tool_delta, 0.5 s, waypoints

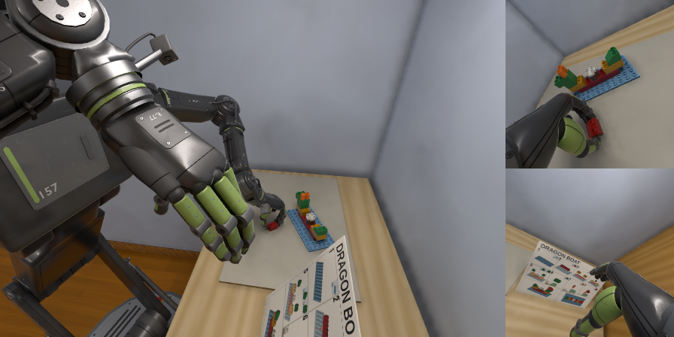R -64 211 218, 0 100 0, 91 0 -41, 96, tips 15 -12 123, 21 106 124, 4 106 125, -13 107 122, -28 104 102. L 61 622 623, -1 100 0, -87 -1 -49, 30, tips 15 -22 124, 24 -66 125, 6 -67 125, -9 -40 66, -21 -39 60. Base. Camera 648, -1 54 84, 100 1 0

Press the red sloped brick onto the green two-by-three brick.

R500500500 L501500482500500500482t502473492i498512496m499511496r500500495l501499495 B500500500
